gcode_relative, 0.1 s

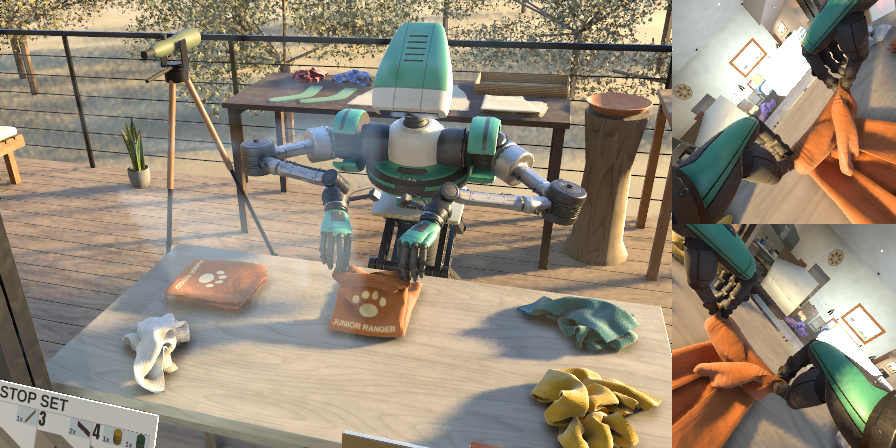R 589 -74 940, 33 3 -94, 87 38 32, 1, tips 16 39 124, 22 54 126, 6 56 126, -13 47 122, -28 49 109. L 585 85 935, 35 -5 -93, -86 37 -35, 0, tips 15 -38 124, 21 -52 126, 5 -52 125, -13 -47 122, -28 -49 109. Base. Camera 1880 356 1733, -85 -29 -45, -31 95 -4

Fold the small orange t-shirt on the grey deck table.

T1 G91 G1 X0.0 Y0.0 Z0.0 A0.0 B0.0 C0.0 S0.0
M100 (base) -11.7 0.2 0.0
